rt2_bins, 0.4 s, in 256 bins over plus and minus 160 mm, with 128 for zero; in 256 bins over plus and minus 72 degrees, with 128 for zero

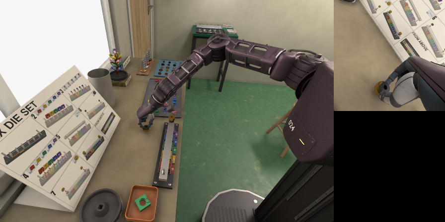R 586 -179 26, 0 0 -100, 93 37 0, 8, tips 13 24 104, 13 52 105, 5 37 59, -8 34 53, -18 33 48. Camera 444 370 568, 7 -77 -63, -99 -12 3

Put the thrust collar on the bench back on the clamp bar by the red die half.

0 124 137 142 128 128 129 255 128 128 128 128 128 128 128 128 126 128 128 127 128 128 127
